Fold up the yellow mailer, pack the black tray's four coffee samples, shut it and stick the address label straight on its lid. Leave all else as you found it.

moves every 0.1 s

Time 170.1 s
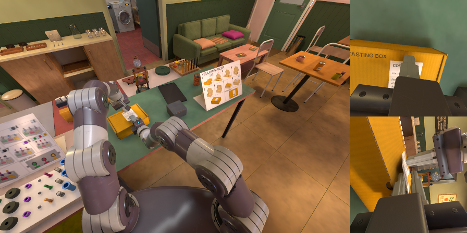C549 R437653376438511578493401509013e501590305 L424658396499596529580483558000e440571319 E500549

R524498470 L500498500
R530495463 L501493498
R531488462 L506493492
R530485463 L509498488
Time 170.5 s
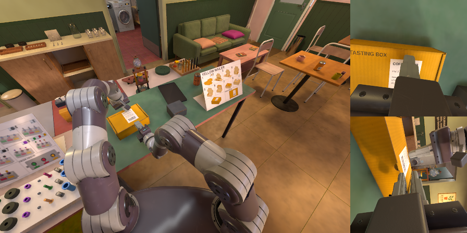C549 R449651361438512577493401509013e505581298 L425657394499596529580483558000e441569317 E500549

R519489477 L507504492
R506496493 L502508497
L500501499
L502492497
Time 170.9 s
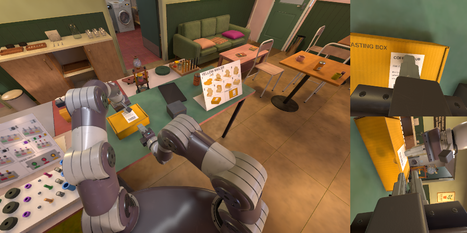C549 R454649356438511578493401509013e507578295 L426658392499596530580483558000e441568317 E500549

L506493493
L510498488
L507505491
L503508497
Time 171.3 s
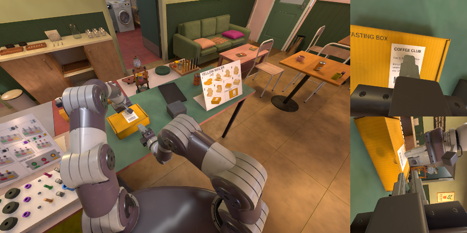C549 R454648356438511578493401509013e507578295 L429657389499595530580483558000e442565314 E500549

L501500499
L503492497
R501499499 L506492493
L509498489
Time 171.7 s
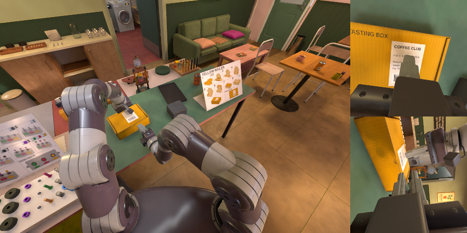C549 R454649355438511578493401509013e507578295 L430656387499596530580483558000e443564312 E500549

L507506492
L503509497
L501500499
L502492497
